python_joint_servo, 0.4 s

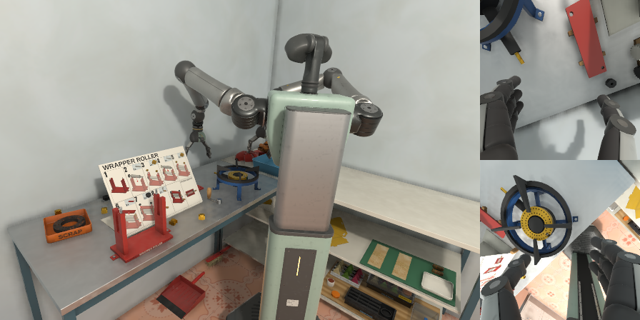R joints 116 -5 -105 107 -55 16 -72, 371 152 235, -1 18 -98, 13 -98 -18, 96, tips 0 -57 145, 23 56 146, 0 56 147, -23 56 147. L joints -43 126 11 97 -50 21 56, 485 505 157, -1 0 -100, -40 92 0, 122, tips 0 71 145, 23 -69 146, 0 -69 147, -23 -69 147. Torso joints 797. Base. Camera -985 235 655, 94 1 -33, 3 -100 6
right.servo_j([2.029, -0.082, -1.840, 1.861, -0.968, 0.287, -1.260])
right.gripper.move(0.096)
right.move_thumb(0.000, -0.057, 0.145)
right.move_index(0.023, 0.056, 0.146)
right.move_middle(0.000, 0.056, 0.147)
right.move_ring(-0.023, 0.056, 0.147)
left.servo_j([-0.756, 2.207, 0.191, 1.689, -0.864, 0.371, 0.975])
left.gripper.move(0.122)
left.move_thumb(0.000, 0.071, 0.145)
left.move_index(0.023, -0.069, 0.146)
left.move_middle(0.000, -0.069, 0.147)
left.move_ring(-0.023, -0.069, 0.147)
torso.move(0.797)
base.move(0.000, 0.000, 0.000)

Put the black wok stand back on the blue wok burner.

finish()
